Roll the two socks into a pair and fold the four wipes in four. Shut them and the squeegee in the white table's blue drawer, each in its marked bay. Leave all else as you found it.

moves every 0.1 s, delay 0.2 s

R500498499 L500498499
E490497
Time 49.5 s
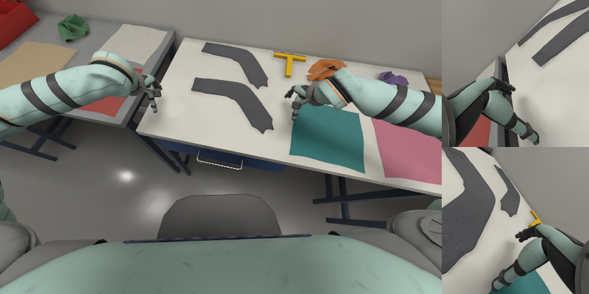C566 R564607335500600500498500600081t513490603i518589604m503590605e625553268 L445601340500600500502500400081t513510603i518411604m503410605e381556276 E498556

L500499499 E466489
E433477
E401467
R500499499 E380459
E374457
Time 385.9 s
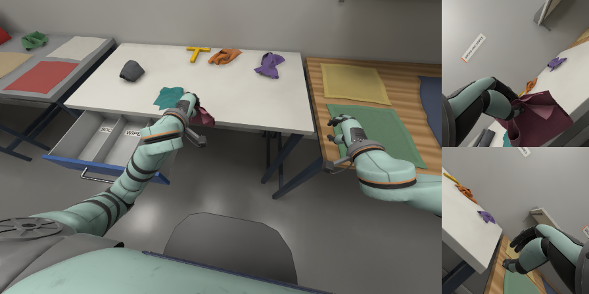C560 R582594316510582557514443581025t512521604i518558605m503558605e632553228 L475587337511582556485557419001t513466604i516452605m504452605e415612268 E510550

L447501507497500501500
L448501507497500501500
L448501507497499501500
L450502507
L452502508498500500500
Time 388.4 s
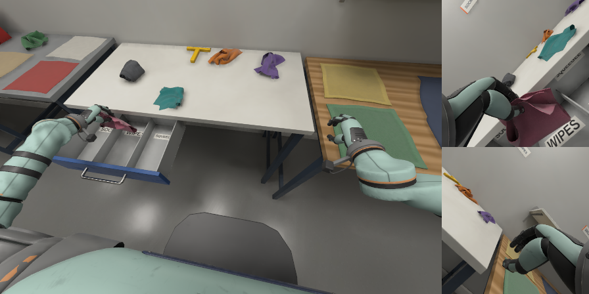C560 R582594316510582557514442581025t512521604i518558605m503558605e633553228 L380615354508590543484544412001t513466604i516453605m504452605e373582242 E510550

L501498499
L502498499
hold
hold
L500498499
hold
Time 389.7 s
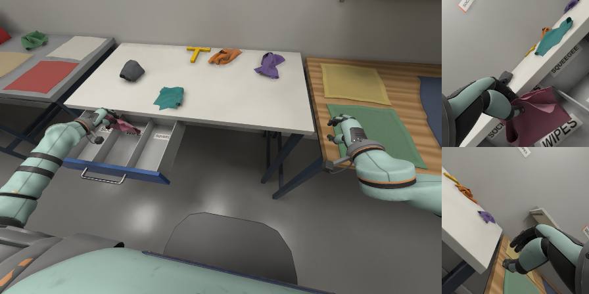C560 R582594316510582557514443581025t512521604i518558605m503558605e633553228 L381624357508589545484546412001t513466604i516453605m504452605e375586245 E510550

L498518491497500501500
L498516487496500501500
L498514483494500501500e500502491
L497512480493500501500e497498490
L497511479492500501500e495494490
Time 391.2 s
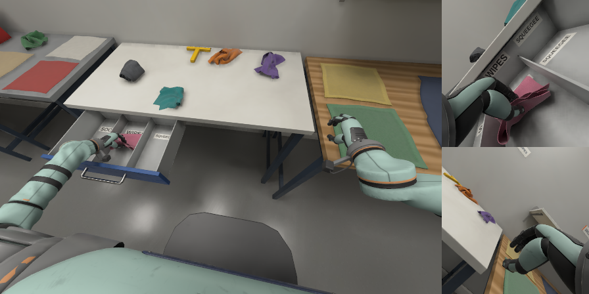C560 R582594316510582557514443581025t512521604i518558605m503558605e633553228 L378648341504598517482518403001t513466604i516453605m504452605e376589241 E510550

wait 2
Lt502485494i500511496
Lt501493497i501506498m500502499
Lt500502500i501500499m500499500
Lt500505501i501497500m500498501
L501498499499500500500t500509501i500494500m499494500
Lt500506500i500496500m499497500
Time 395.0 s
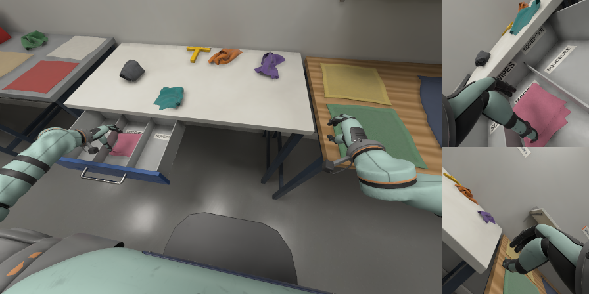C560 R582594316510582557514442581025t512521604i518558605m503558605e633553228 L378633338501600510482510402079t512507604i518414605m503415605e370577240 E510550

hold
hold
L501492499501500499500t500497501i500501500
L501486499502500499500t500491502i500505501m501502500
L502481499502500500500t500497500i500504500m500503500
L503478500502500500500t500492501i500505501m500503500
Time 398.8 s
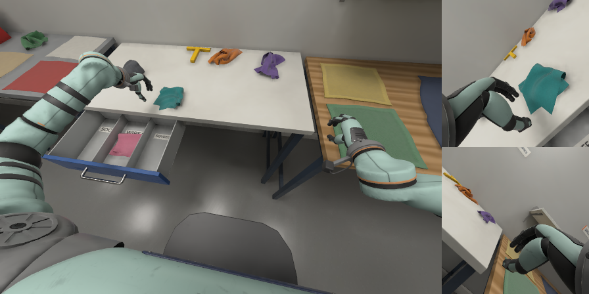C560 R582594316510582557514443581025t512521604i518558605m503558605e633553228 L422601373501600507482507402046t512490604i518431605m503431605e383569283 E510550

L514506513499500500500t500502500i500498500m500498500
L513507512499500500500t500506500i500494500m500494500
L512508512499500500500t500502500i500498500m500498500
L512510512499500500500t500506500i500495500m500495500
L512512511499500500500m500496500
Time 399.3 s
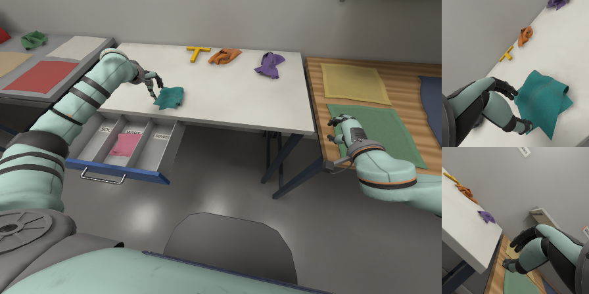C560 R582594316510582557514443581025t512521604i518558605m503558605e632553228 L430605381501600503482503402057t512495604i518426605m503426606e392572291 E510550

L510516509
L507519507
L504516504
L503511500
L508505496
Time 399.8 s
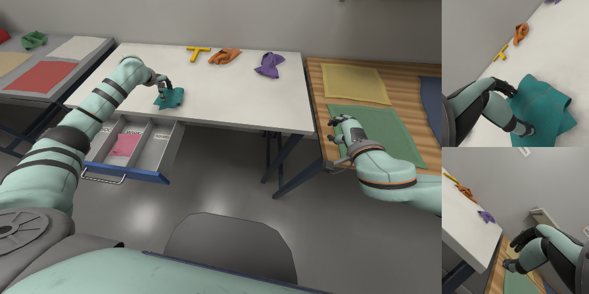C560 R582594316510582557514443581025t512521604i518558605m503558605e632553228 L436614387501600501482501402067t512501604i518421605m503420606e400576296 E510550

L516500494
L524499492
L529499490t501500500
L532499489
L534499488
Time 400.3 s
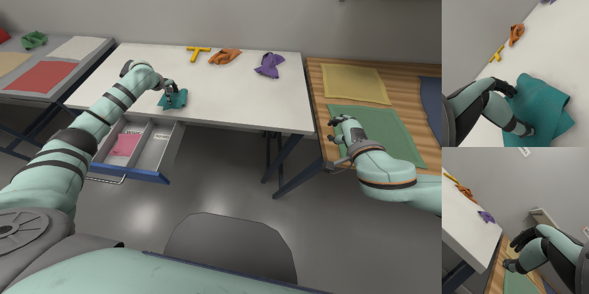C560 R582594316510582557514442581025t512521604i518558605m503558605e633553228 L443617386501600502482502402068t512501604i518421605m503420606e403578297 E510550

L536499486
L537499485
L539499484t501500500
L540499484
L539499484
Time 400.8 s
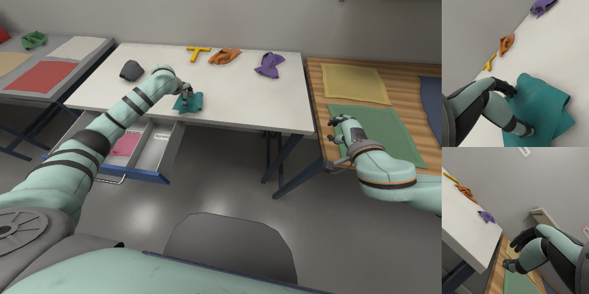C560 R582594316510582557514443581025t512521604i518558605m503558605e632553228 L462617379500600502482502402068t512501604i518421605m503420606e409582298 E510550

L538499485
L535499486
L533499486t501500501
L532499487
L531499488
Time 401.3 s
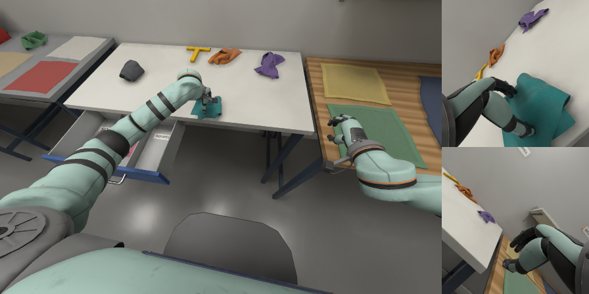C560 R582594316510582557514443581025t512521604i518558605m503558605e632553228 L483617371500600502482502402068t512501604i518421605m503420606e421586301 E510550

L530499488t501500500
L528499488t501495501i500504501m500502500
L521499491t501488501i500508501m500504500
L514499494t501483501i499511501m500506500
L506500496t501487500m500504500
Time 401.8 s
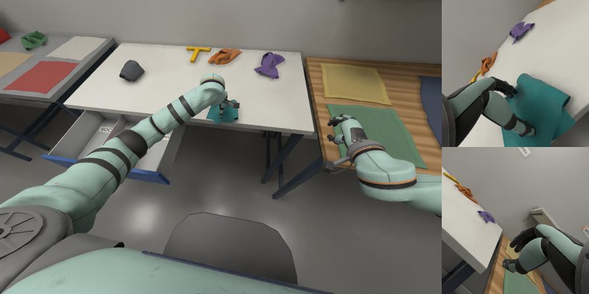C560 R582594316510582557514443581025t512521604i518558605m503558605e632553228 L500617364500600502482502402067t512501605i518421606m503421606e433588302 E510550

L501500498t501494499i500503499
Lt501500499i500500499m500501500
Lt501501499i500500499m500503500
Lt501499499i500503499m500506499
Lt500500499i500502500
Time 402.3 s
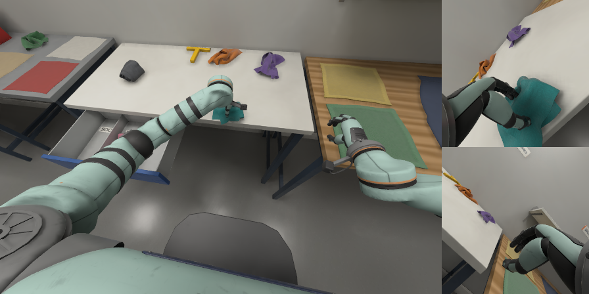C560 R582594316510582557514442581025t512521604i518558605m503558605e632553228 L505617362500600501482501402047t512488605i517431606m503426606e436588302 E510550

L497499496i500502500m500504500e497499500
L496499491t500499500m500503500e495501499
L497499489e495503498
L497499490i500501500
L498499494i500501500
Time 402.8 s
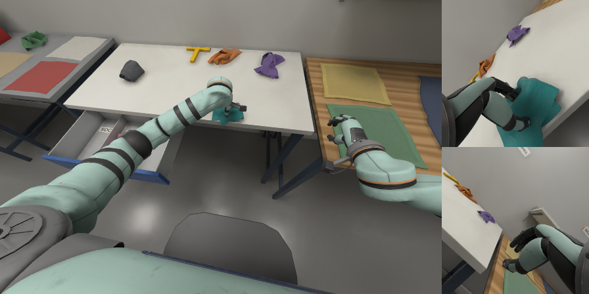C560 R582594316510582557514442581025t512521604i518558605m503558605e632553228 L504617361501600502482502402043t512488604i517433605m503432605e434589302 E510550

Lm500501500
Li500501500
hold
hold
L498494499501500500500t500503500i501498500m500498500
L498489498503500500500t500502500
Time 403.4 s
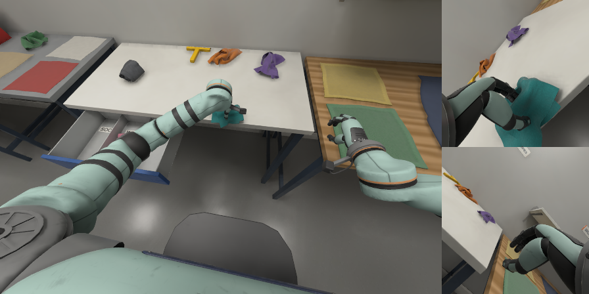C560 R582594316510582557514442581025t512521604i518558605m503558605e632553228 L504617358500600502482502402040t512487604i517435605m503434605e433590301 E510550

L499484497504500499500t500508500i500492500m500492500
L499481497505500499500t500502500i500497500m500498500
L498484496506500499500t500505500i500495500m500496500
L497489495507500499500
L496493492511500498500
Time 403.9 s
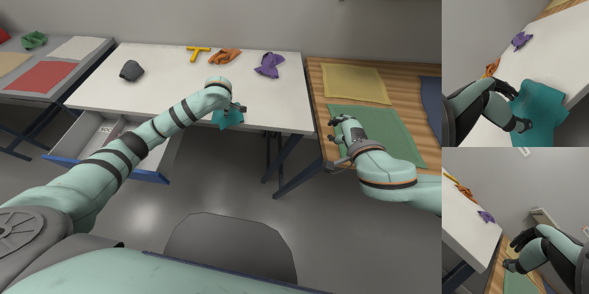C560 R582594316510582557514442581025t512521604i518558605m503558605e632553228 L503610357501600508482509402050t512492604i518429605m503429605e432589301 E510550

L496495487515500497500
L495496483516500497500
L494497480516500498500
L494498478516500497500e484510486
L494498477515500497500e484509486
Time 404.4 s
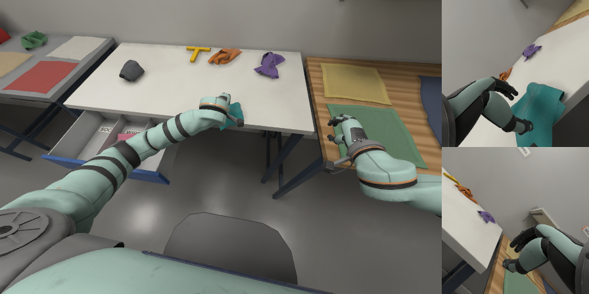C560 R582594316510582557514443581025t512521604i518558605m503558605e632553228 L501607352506594533483533407055t512495604i518427605m503427605e426594297 E510550

L493499477515500497500e486509485
L494499478516500497500e487509485
L494500481516500497500e489507487
L495501483516500497500e490506488
L495505485516500498500e491506489
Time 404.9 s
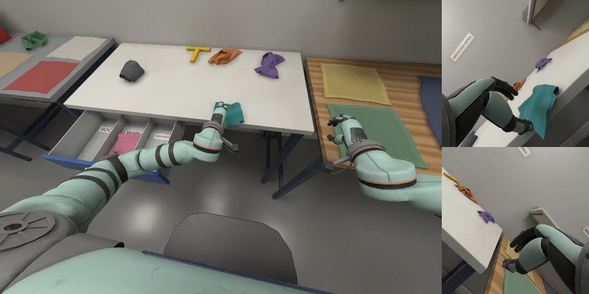C560 R582594316510582557514442581025t512521604i518558605m503558605e632553228 L499607341511580559486560421055t512495604i518427605m503427605e418599289 E510550

L495509486516499498500e493506489
L495514487516500497500
L496517488516500497500
L497518491516500497500
L498517495516500497500i500499500m500499500
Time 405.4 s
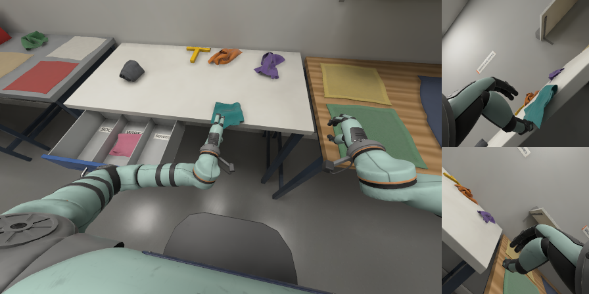C560 R582594316510582557514442581025t512521604i518558605m503558605e632553228 L496612334514558580490581443055t512495604i518427605m503427605e413603282 E510550

L499516503516500497500
L500516509515500498500t500501500m500499500e513504501
L501512511512500498500e513503504
L501507509508500498500
L501503505504500499500
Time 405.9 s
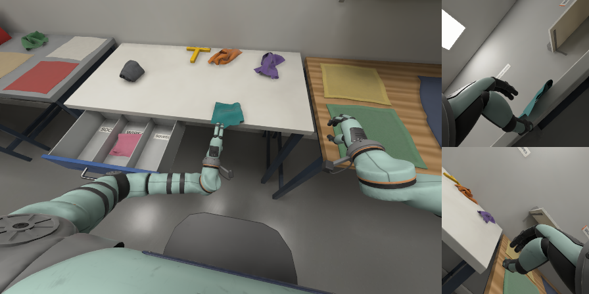C559 R582594316510582557514442581025t512521604i518558605m503558605e632553228 L496621336517531594494595469057t512495604i518426605m503426605e416607278 E510550

hold
hold
hold
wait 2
L498498500
hold
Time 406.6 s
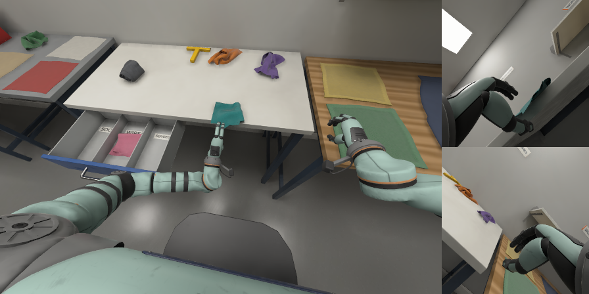C560 R582594316510582557514443581025t512521604i518558605m503558605e632553228 L497622338517526595496597474057t512496604i518426605m503426605e419608278 E510550

hold
L499499499
hold
L500499500t501499500
L501499505i500501500m500501500
L502499510t500497500i500502500m500503500
L503500513t500497500m500501500
L503500514t500491500i500505500m500503500
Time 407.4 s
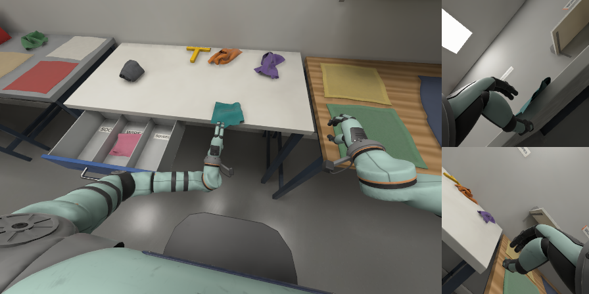C560 R582594316510582557514442581025t512521604i518558605m503558605e632553228 L497622339517526595496597474057t513495604i518426605m503426605e419608279 E510550

L501499510t500496500m500504500
L500499504t500496500i500503500m500502500
Lt500490499i500507500m500505500
Lt500499500i500501500m500501500
Lt500500501i500502500m500502500
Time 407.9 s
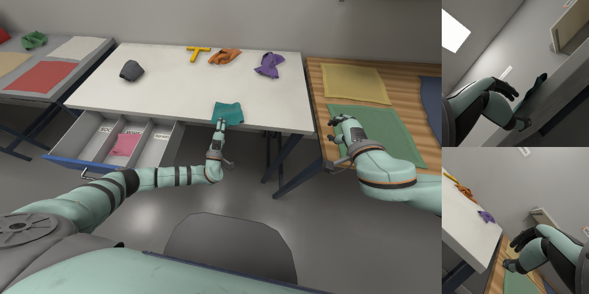C560 R582594316510582557514443581025t512521604i518558605m503558605e632553228 L498623345517526595496597474045t513489604i518431605m503431605e422607281 E510550

Lt500503501m500502501
L499498498t500498500i500503500m500502500
Li500502500m500501500
L499498498t500492498i500505499m500502499
L499497498t500496500i500504500m500505500
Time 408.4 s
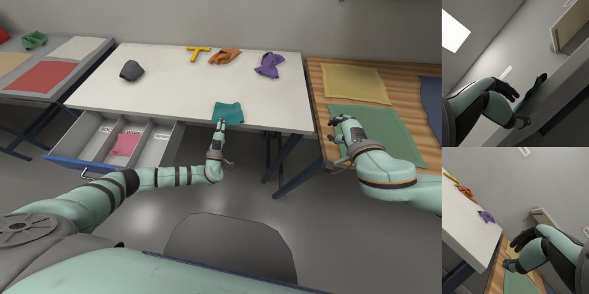C560 R582594316510582557514443581025t512521604i518558605m503558605e632553228 L498622344517526595496597474039t513486605i518435606m503434605e422607281 E510550

Lt500496500i500505500
L499498499i500504500m500504500
L499498499t500497500i500505500m500505500
L499497498t500497500i500504500m500505500
Lt500497500m500505500
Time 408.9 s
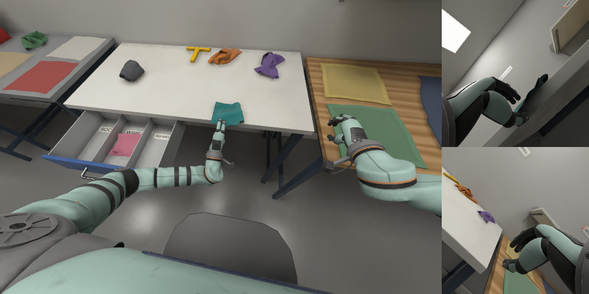C560 R582594316510582557514443581025t512521604i518558605m503558605e632553228 L498622344517526595496597474027t513480604i518441605m503439605e421607281 E510550

Li500502500m500501500
Lt500491498i500506498m500502499
Lt500499500i500501500m500501500
Lt500495498i500504499m500503499
L499498499t500502501i500499501m500501501
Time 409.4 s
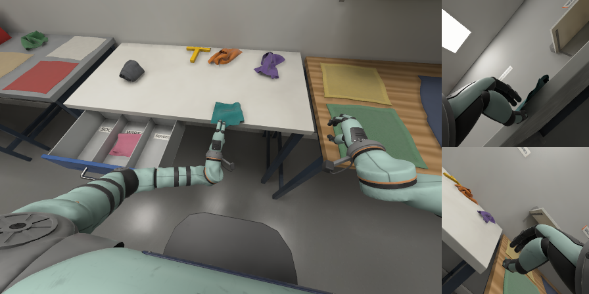C560 R582594316510582557514443581025t512521604i518558605m503558605e632553228 L498622344517526595496597474017t513475604i518447605m503444605e421607281 E510550

Lt500500501
Lt500494499i500503499m500502500
Lt500501500i500501500m500501500
Lt500494498i500505499m500503499
L499498499t500501501i500499501m500502500
Li500499500m500501500
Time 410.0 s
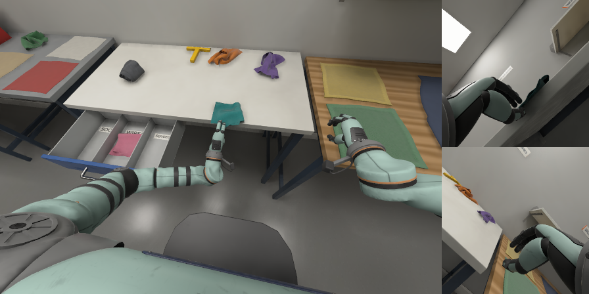C560 R582594316510582557514443581025t512521604i518558605m503558605e632553228 L498622344517526595496597474009t513470603i518450604m503447605e421607281 E510550

L499498499t500495499i500503499m500502499
Lt500501500i500501500m500501500
Lt501494498i500504499m500502499
Lt500503501i500499501m500500501
Lt500499500i500499500
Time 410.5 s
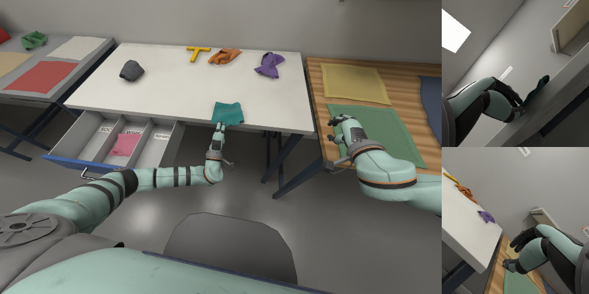C560 R582594316510582557514443581025t512521604i518558605m503558605e632553228 L498621343517526595496597474005t513468603i518452604m503450604e421607281 E510550

L499498499t500493498i499504499m500502500
Lt501485494i499509496m500505497
L499498499t502485494i499510496m500506497
Lt500506502i500497501m500499501
Lt501501500i500501500m500499501
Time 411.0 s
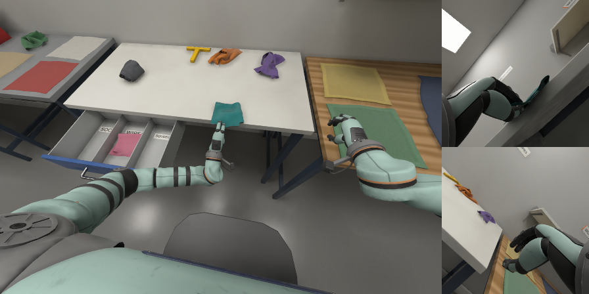C560 R582594316510582557514443581025t512521604i518558605m503558605e632553228 L498621343517526595496597474000t513464602i517454604m503452604e421607281 E510550

Lt502493498i500506498m500502500
Lt502487494i500510496m500504498
Lm500504498
hold
L499498499t501490496
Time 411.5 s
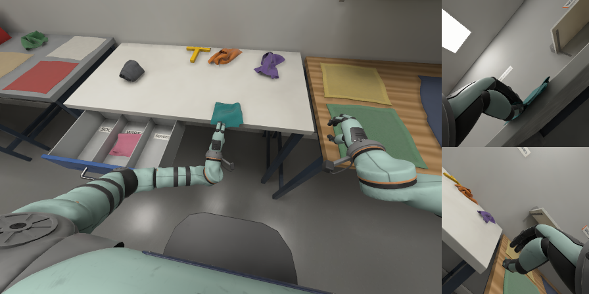C560 R582594316510582557514443581025t512521604i518558605m503558605e632553228 L498621343517526595496597474000t513462602i517455604m503454604e421607281 E510550

hold
hold
Lt501490496m501503499
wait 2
R499496502499499503500 L500491502497500501500
R498494505498497506500 L500484505493500501500e493490510
R496492507498495508500 L500477507489500502500
R495491509497494510500 L501471509486500502500
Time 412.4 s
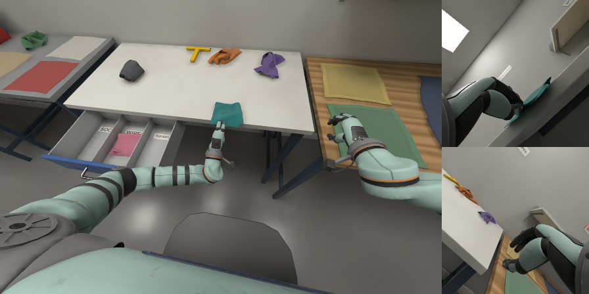C560 R582593317507583556515444581025t512521604i518558605m503558605e632552228 L498619344517530594495596471000t514461602i518455604m504454604e420606281 E510550

R495491511497494511500 L501468510486500502500
R495491512497494512500 L502466511486500503500e497484516
R494491514496493513500 L502467513487500502500e500482518
R493492515496493514500 L501467515488500502500e502483518
R491492516496494514500 L501466517488500502500e504483518
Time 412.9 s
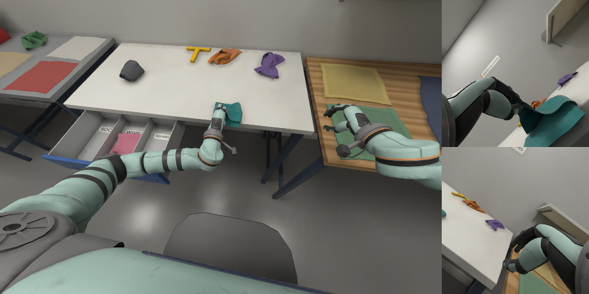C560 R579590323484585550516452586025t512521604i518558605m503558605e633547228 L499604350515553583490585447000t513461602i518455604m504454604e416599289 E510550

R491492517496494514500 L501466517488500502500e507482518
R491493517496494514500 L500465516488500502500e509480518
R490494516496494515500 L500464514488500502500e510480518
R490494515496495514500 L500462510489500502500e512480517
R490494513497495513500 L499461507490500501500e513480516
